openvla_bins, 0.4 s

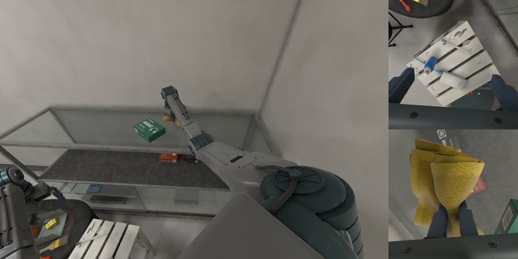R -133 -72 929, 3 60 80, -45 72 -53, 14. L -626 332 586, 0 78 62, 75 -41 52, 110. Camera 1617, 0 -78 -62

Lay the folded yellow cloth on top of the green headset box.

86 110 133 138 144 156 18 128 128 128 128 128 128 255
